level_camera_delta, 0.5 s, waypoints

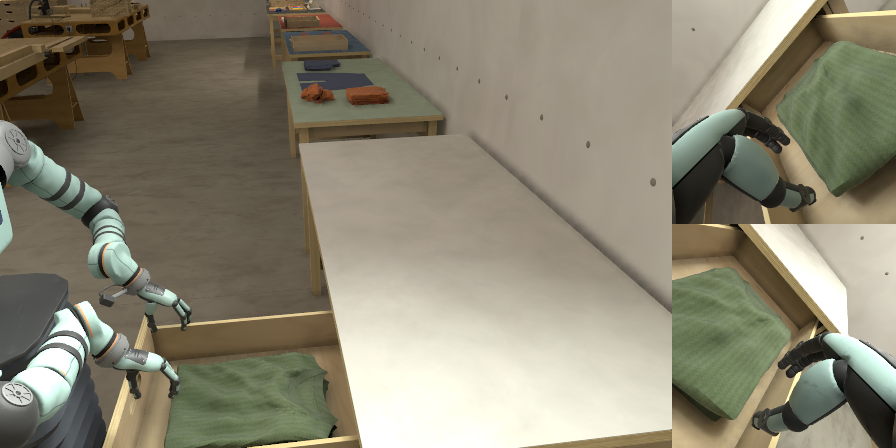R -366 755 807, 1 100 0, 99 -1 12, 52, tips 12 7 105, 18 71 105, 3 71 106. L -395 756 1014, 1 100 0, -99 1 -12, 52, tips 13 -7 105, 18 -72 105, 4 -71 105. Base. Camera 1594, -1 44 90, 100 2 0

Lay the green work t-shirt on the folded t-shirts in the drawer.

R515429501498500516521t500490500i500510500m500510500 L516429502499500516520t500510500i500490500m500490500 B500499500
